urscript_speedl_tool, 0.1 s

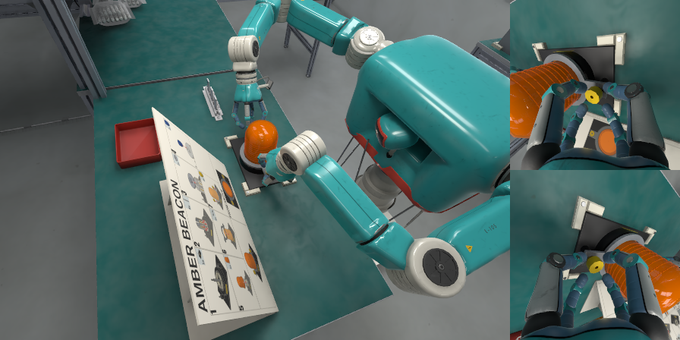R 28 579 596, 14 89 -44, -13 -42 -90, 36, tips 0 -25 123, 25 0 123, 0 25 123, -25 0 123. L 89 581 426, -16 88 44, 83 36 -42, 36, tips 0 25 123, 24 0 123, 0 -24 123, -24 0 123. Camera 1398, 6 81 59, 100 -7 0

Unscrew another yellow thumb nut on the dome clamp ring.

speedl(in_tool([-0.008, -0.009, 0.036, 0.00, 0.00, 0.00]), a=5) # right
rq_move(181) # right
set_thumb([0.000, 0.000, 0.000]) # right
set_index([0.000, 0.000, 0.000]) # right
set_middle([0.000, 0.000, 0.000]) # right
set_ring([0.000, 0.000, 0.000]) # right
speedl(in_tool([0.003, -0.007, 0.039, 0.00, 0.00, 0.00]), a=5) # left
rq_move(182) # left
set_thumb([0.000, 0.000, 0.000]) # left
set_index([0.000, 0.000, 0.000]) # left
set_middle([0.000, 0.000, 0.000]) # left
set_ring([0.000, 0.000, 0.000]) # left
